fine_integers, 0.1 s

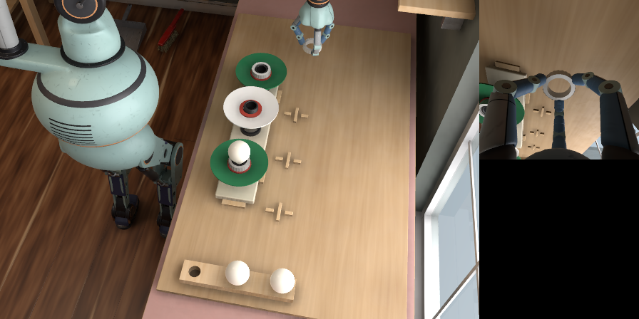R 196 -552 115, 0 -1 -100, -23 -97 1, 46, tips 0 -31 146, 27 15 146, -26 15 146. Base. Camera -1001 -625 1187, 57 14 -81, 23 -97 -1
19615,-55156,11485,31138,-3578,60,4603,0,-3135,14560,2697,1550,14562,-2642,1542,14550,0,0,0

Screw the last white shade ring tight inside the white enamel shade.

15779,-53486,12363,31248,2925,76,3113,0,-1089,13764,98,132,13354,-143,121,13343,1,1,0
